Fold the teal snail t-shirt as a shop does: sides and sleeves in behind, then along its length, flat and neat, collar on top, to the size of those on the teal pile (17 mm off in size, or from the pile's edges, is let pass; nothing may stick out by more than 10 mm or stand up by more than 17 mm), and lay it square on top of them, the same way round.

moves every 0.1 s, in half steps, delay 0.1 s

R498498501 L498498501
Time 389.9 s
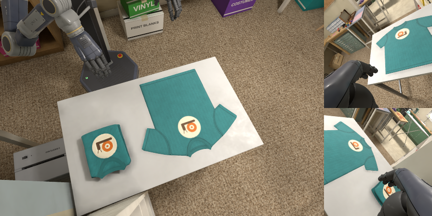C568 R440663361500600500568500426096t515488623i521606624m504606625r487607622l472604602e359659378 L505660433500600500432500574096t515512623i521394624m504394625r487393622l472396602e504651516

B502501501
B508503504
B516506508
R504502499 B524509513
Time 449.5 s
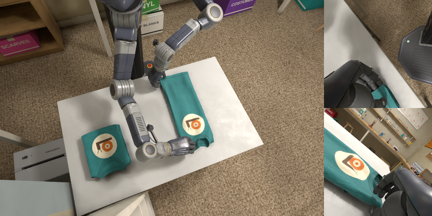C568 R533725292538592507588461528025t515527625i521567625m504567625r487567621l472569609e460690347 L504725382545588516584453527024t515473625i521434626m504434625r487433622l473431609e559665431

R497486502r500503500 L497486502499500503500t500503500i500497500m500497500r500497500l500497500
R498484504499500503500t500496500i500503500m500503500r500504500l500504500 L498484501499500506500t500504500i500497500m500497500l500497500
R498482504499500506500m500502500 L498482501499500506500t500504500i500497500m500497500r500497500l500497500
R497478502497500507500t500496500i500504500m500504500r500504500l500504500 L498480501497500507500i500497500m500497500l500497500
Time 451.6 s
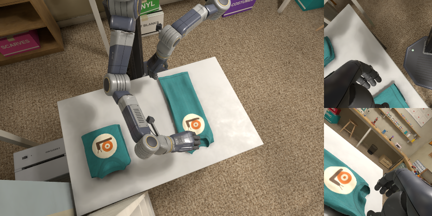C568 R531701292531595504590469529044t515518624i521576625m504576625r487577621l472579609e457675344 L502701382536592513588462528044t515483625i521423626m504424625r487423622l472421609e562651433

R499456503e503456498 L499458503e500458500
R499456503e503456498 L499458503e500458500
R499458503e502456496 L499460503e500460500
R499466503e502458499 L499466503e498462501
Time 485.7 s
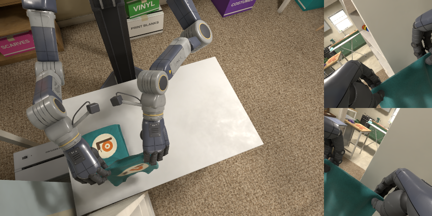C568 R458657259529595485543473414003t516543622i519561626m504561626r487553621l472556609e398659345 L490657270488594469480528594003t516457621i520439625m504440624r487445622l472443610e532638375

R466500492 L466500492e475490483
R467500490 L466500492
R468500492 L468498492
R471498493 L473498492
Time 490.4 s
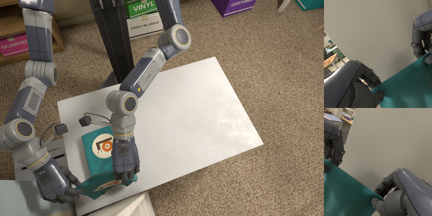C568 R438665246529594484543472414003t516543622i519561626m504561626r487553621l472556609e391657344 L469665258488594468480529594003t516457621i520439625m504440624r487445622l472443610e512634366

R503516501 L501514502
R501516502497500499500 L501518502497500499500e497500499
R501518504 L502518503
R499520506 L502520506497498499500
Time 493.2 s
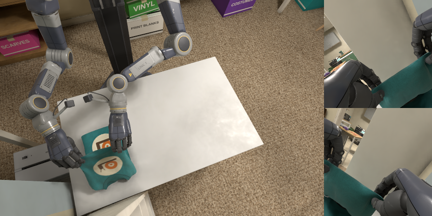C568 R429685271535588468541455420003t516543622i519561626m504561626r487553621l473555609e391679379 L460685282494588453482546587002t516457621i519439625m503440624r487445622l472443610e519657382

R492512527496500498500 L493512526494500499500
R493514526496500498500 L493512526
R494514523494500499500 L495514525496500498500
R494514523 L494516523494500499500
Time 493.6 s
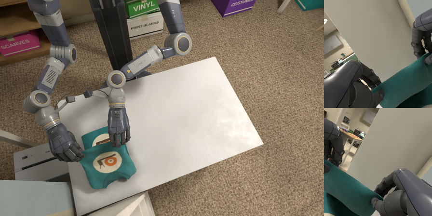C568 R427688276536586465540452422003t516543622i519561626m504561626r487553621l473555609e393682386 L458688288495586450482548586002t516457621i519439625m503440624r487445622l472443610e519660385

R492514524497500499500 L494516523494500499500
R494514523494500499500 L494514523496500498500
R494516521494500499500 L494514523496500498500
R494516521496500498500 L493516522494500499500
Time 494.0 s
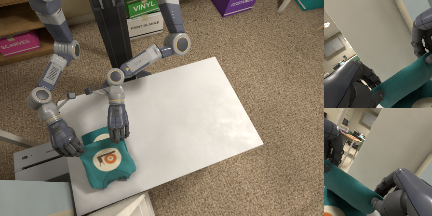C568 R425691281537585462539449424003t516543622i519561626m504561626r487553621l473555609e395683393 L457692292496585447483552584002t516457621i519439625m503440625r487445622l472443610e519664389

R494516521496500498500 L494516521
R494516521494500499500 L494518521497500499500
R494518521494500499500 L495516518494500499500
R495518518496500498500 L495518518494500499500
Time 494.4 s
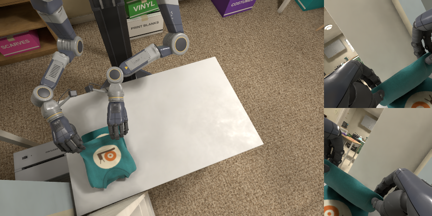C568 R424695285538583459539446426003t516543622i519561626m504561626r487553621l473555609e397683399 L455695296497583444483555582002t516457621i519439625m503440625r487445622l472443610e518667392

R495518518496500498500 L495516518496500498500
R495518518496500498500 L495518518496502498500
R497516517496500498500 L495518518494502499500e500504507
R496516515496500501500 L497516517
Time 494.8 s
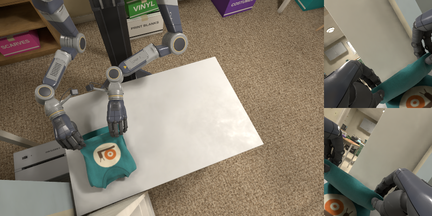C568 R423700288539581457538443427003t516543622i519561626m504561626r487553621l473555609e400683404 L454700300498581441485558580002t516457621i519439625m503440625r487445622l472443610e517669395

R496518515496500501500 L497516517497500499500
R496518515 L498518516496498498500
R496516515497500499500 L497516514
R497514514496500498500 L496516515497500499500
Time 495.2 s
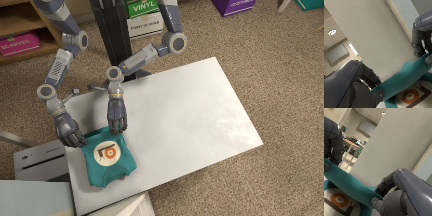C568 R421704291540580455538441429003t516543622i519561626m504561626r487553621l473555609e402683407 L453704303499579439485560578002t516457621i519439625m503440625r487445622l472443610e516670397

R497514514 L496516515
R497516514 L496516512497500499500
R497516514497500499500 L498514511
R496514512 L498514511
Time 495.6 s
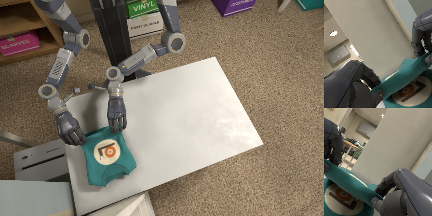C568 R421707294540579453537439430003t516543622i519561626m504561626r487553621l473555609e403682410 L452707305499578438485562577002t516457621i519439625m503440625r487446622l472443610e515671399

R498512511 L498514511497500499500
R498512511499498498500 L498512511
R498512511 L498512511
R498512511497500499500 L498512511
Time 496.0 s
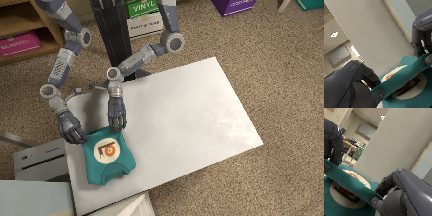C568 R420711296541578452537438431003t517544622i519561626m504561626r487553621l473555609e404682411 L451711307500577437486563576002t516457621i519439625m503440625r487446622l472443610e514672400

R498510511 L498510511497500499500
R497508509 L498508511
R498508508 L498508511
R498508508 L498508508
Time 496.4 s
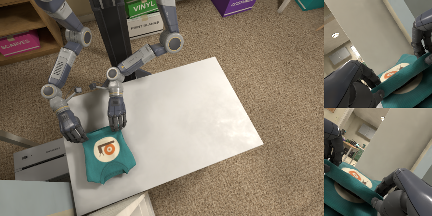C568 R419713298541577452537437431003t517544622i519562626m504561626r487553621l473555609e405682412 L451713309500577436486564576002t516457621i519439625m503440625r487446622l472443610e514673401

R498506508497500499500 L498506508499500498500
R498504508 L500504507
R500504507 L499504506
R501502504 L499502506
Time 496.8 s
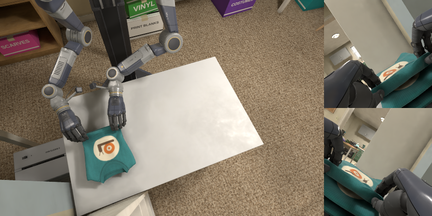C568 R419715299542576451537436432003t517544622i519562626m504561626r487553621l473555609e405682413 L450715310500576435486564576002t516457621i519439625m503440625r487446622l472443610e513674402

hold
hold
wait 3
L500498500
hold
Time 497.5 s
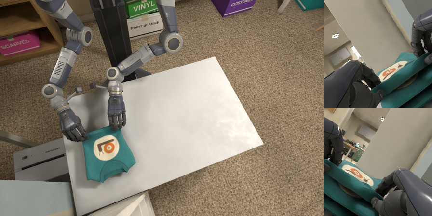C568 R419715299542577451537436432003t517544622i519562626m504561626r487553621l473555609e405682413 L450715311500576435486564576002t516457621i519439625m503440625r487446622l472443610e513674402

hold
L499500503498500501500
hold
hold
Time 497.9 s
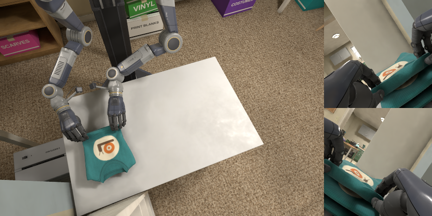C568 R419715299542577451537436432003t517544622i519562626m504561626r487553621l473555609e405682413 L450715310500576435486564575002t516457621i519439625m503440625r487446622l472443610e513674401

L501498502
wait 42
R498500504 L501500504
R499500506 L499500506
R498502508 L497502507
R496502508 L497502509
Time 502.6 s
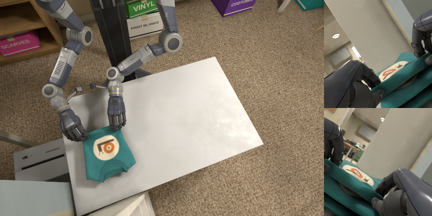C568 R419716300542577451537436432003t517544622i519562626m504561626r487553621l473555609e406682413 L450716311500576435486565575002t517457621i519439625m503440625r487445622l472443610e513674402

R496502508 L497502509
R497502509 L497502509
R497502509 L497502509
R496502508 L496502508
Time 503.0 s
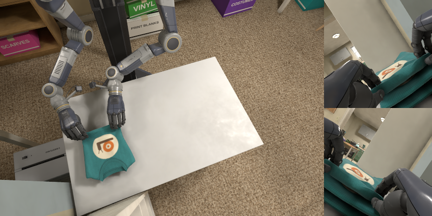C568 R418717301542576451537436432003t517543622i519562626m504561626r487553621l473555609e406681414 L449716312500576435486564575002t517457621i519439625m503440625r487445622l472443610e512674402

R497502507 L497502507
R499502506 L499502506
hold
R499500503
